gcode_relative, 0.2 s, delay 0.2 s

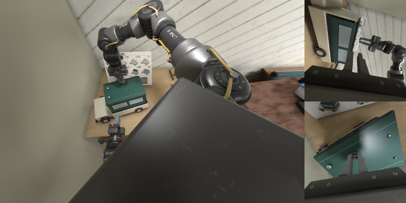R 582 -329 244, 0 0 -100, -75 -67 0, 15. L 413 -136 217, 67 -74 -7, 6 -3 100, 13. Base. Head -52 57. Camera 93 -55 788, 33 -42 -84, -79 -62 0

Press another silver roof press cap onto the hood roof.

T1 G91 G1 X-0.6 Y-0.4 Z-11.7 A0.0 B0.0 C0.0 S0.0
